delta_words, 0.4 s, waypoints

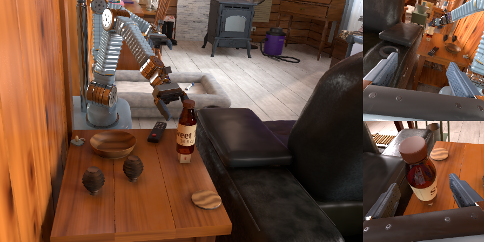R 30 474 1136, 51 51 -70, -80 0 -59, 94. L -78 394 1844, 28 15 -95, -96 -4 -29, 94. Camera 645, 3 40 91, 100 -7 0

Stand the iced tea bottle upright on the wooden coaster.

R right 36 down 33 near 44 tipaway 0 L right 0
